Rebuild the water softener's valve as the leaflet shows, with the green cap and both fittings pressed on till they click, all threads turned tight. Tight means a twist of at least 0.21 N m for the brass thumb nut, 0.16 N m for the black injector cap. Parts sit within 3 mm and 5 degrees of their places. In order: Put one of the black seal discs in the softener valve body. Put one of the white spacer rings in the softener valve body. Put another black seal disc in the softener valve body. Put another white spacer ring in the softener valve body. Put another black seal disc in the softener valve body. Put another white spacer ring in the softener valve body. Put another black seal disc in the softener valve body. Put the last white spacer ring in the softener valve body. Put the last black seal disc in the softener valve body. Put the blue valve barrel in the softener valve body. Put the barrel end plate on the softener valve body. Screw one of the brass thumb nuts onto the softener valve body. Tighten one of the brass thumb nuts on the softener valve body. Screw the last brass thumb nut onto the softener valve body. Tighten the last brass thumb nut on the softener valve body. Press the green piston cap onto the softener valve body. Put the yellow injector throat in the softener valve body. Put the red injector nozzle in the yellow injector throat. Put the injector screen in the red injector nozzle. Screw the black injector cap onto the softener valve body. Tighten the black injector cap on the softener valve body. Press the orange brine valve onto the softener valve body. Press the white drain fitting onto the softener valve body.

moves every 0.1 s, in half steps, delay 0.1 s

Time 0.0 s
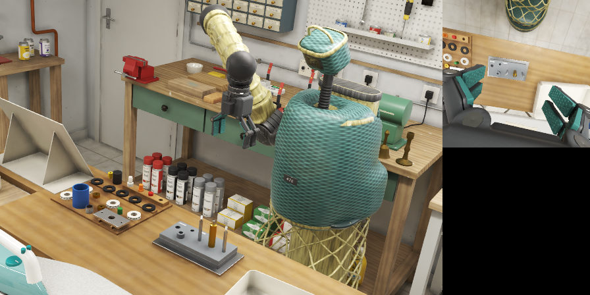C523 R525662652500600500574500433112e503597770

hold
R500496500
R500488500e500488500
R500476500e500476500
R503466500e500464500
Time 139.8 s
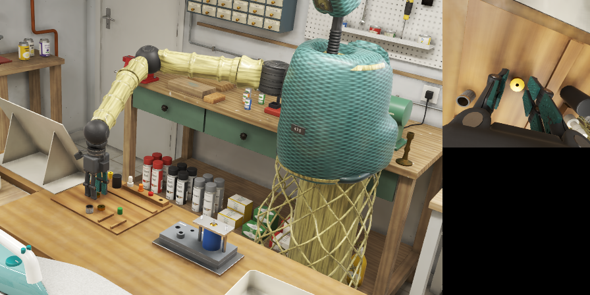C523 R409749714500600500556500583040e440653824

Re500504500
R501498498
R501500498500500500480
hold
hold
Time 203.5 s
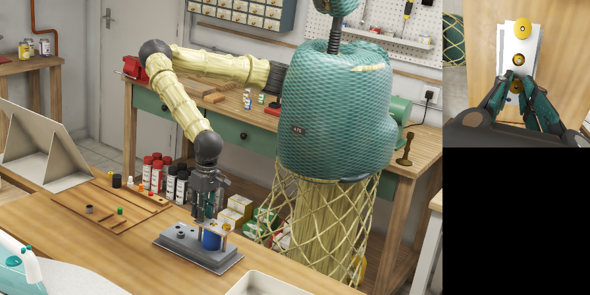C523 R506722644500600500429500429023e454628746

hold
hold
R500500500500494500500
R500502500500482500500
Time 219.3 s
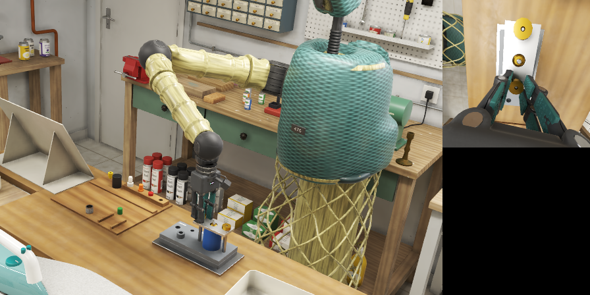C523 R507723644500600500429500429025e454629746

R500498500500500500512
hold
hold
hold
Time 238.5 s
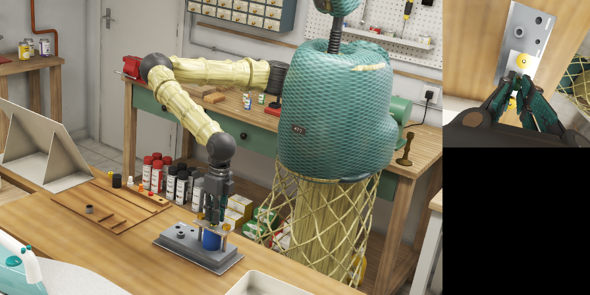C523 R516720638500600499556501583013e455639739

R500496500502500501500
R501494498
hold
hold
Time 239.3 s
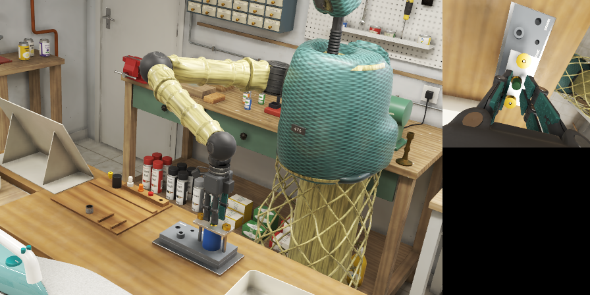C523 R516719638500600500556500583026e455637739

R496492505
R489476514
R473468532e480486543
R453472555e468490569
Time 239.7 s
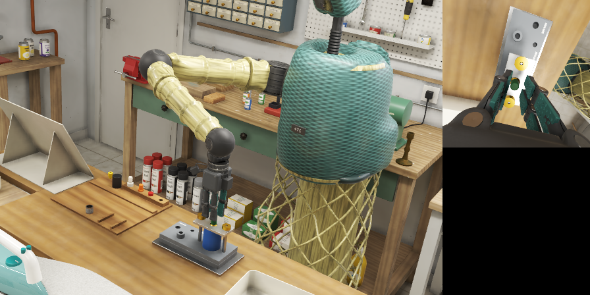C523 R514716640500600500556500583026e455636741

R437484573500500500505e462494587
R433492579e463500592
R434498581e467504593
R433498579e471498598
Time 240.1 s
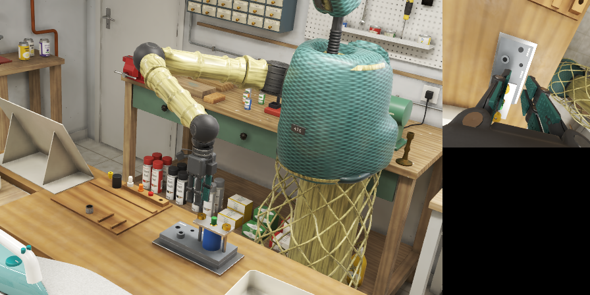C523 R501713656500600499556501583031e447635759

R433500579e474502601
R431500581e479508597
R431500581e484508598
R433498579e489502597
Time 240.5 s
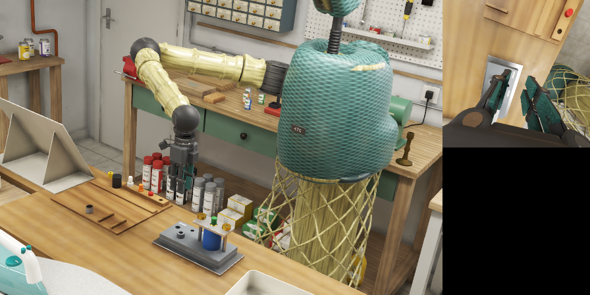C523 R485713673500600499556501583031e441635781

R433498579e492506600
R433500579e496512598
R433502582e501512598
R433500579e505510596
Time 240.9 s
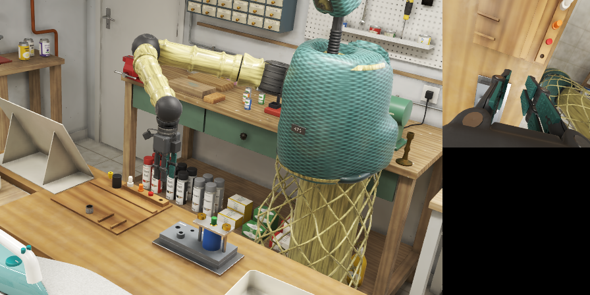C523 R470713691500600499556501583031e439637803

R433498579e509510594
R434498578e512512594
R433498579e515514589
R431500581e519512584
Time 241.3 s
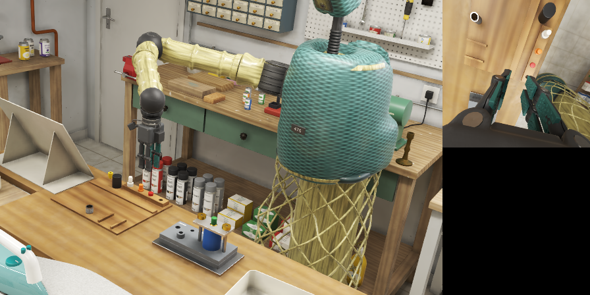C523 R455713708500600499556501583031e441640825

R433500579e521514581
R433500579502498501500e523520580
R433498579
R433500579
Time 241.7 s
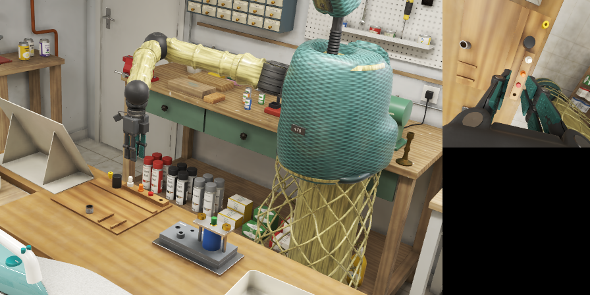C523 R442713724500600499556501583031e445644844

R435506579
R434512578
R438528576
R441542571
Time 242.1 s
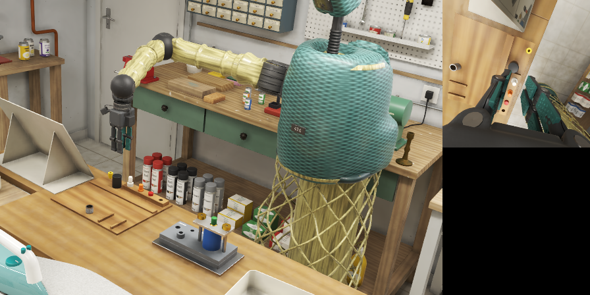C523 R427714741500600499555501583031e451647859

R451558558
R467572537
R484574518e499520502
R495566506
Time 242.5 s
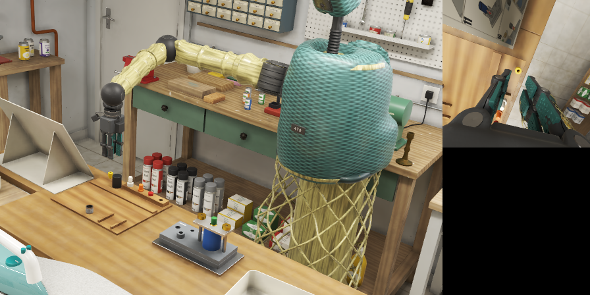C523 R415729754500600499556500583031e455650866

R502554501
R503536500
R503524500500500500500
hold
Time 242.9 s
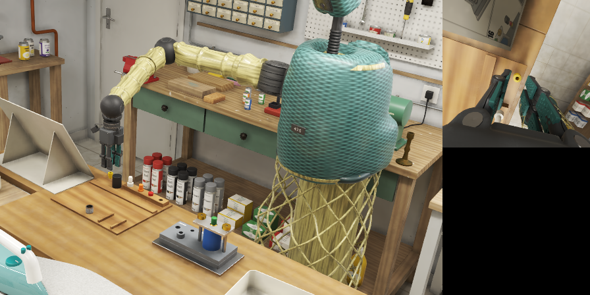C523 R415740755500600500556500583031e454653865

hold
hold
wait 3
R502498497
hold
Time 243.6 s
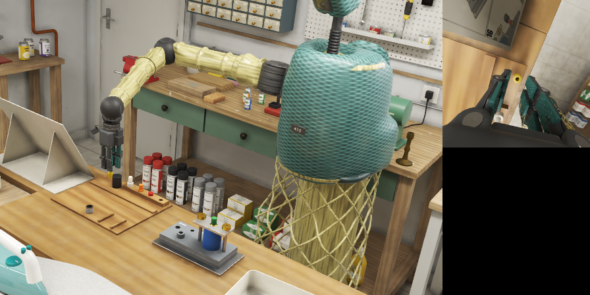C523 R415740755500600500556500583031e454653865

hold
hold
R499518504
R498538506
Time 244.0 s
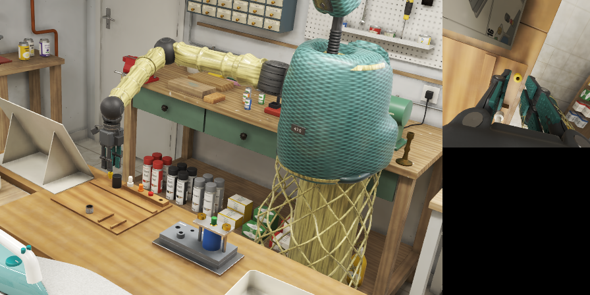C523 R415741755500600500556500583031e454653865

R499540504
R502528501
R503512500
R503502500
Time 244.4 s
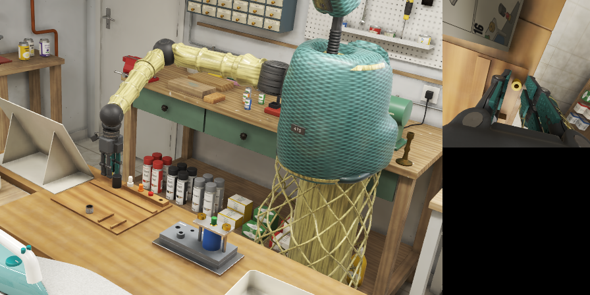C523 R415748756500600500556500583031e453654864

hold
R500498500500500500479
hold
R501498498
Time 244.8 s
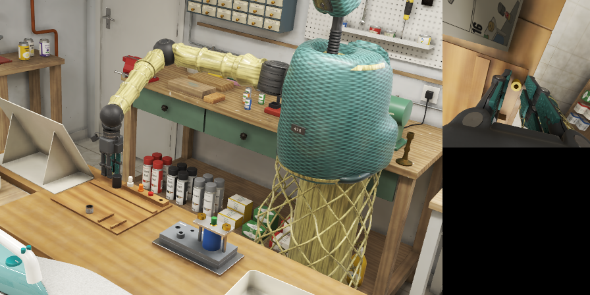C523 R414748756500600500556500583023e453654864

hold
hold
R501500498500500500496
R501490498500500500505
R500474500
